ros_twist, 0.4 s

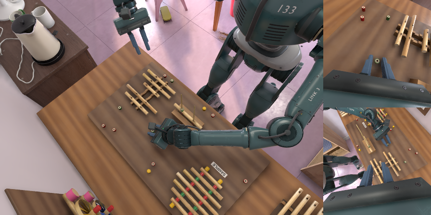R 428 -236 1115, 18 55 -82, 95 -31 0, 25. L 574 -77 858, 18 -68 -72, -97 -25 0, 25. Base. Camera 679 217 1721, -21 -36 -91, -72 68 -10

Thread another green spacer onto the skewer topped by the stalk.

right_twist: {linear: {x: 0.000, y: 0.000, z: 0.000}, angular: {x: 0.00, y: 0.00, z: 0.00}}
right_gripper: {position: 0.025}
left_twist: {linear: {x: -0.002, y: 0.001, z: 0.000}, angular: {x: 0.00, y: 0.00, z: 0.00}}
left_gripper: {position: 0.002}
cmd_vel: {linear: {x: 0.000, y: 0.000}, angular: {z: 0.000}}
